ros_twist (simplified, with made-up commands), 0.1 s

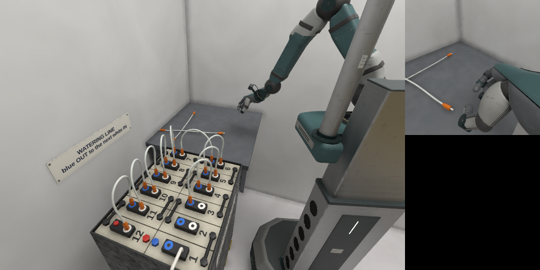R 367 421 1001, -19 56 -81, 98 12 -15, 18, tips 17 24 106, 17 70 107, 6 43 74. Base. Camera -633 540 1479, 84 7 -54, 8 -100 -1

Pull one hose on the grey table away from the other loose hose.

twist: {linear: {x: 0.008, y: 0.025, z: -0.046}, angular: {x: 0.02, y: -0.04, z: 0.04}}
gripper: {position: 0.017}
thumb: {thumb_x: 0.002, thumb_y: 0.014, thumb_z: -0.003}
index: {index_x: 0.002, index_y: -0.010, index_z: -0.003}
middle: {middle_x: 0.000, middle_y: 0.000, middle_z: 0.000}
cmd_vel: {linear: {x: 0.000, y: 0.000}, angular: {z: 0.00}}
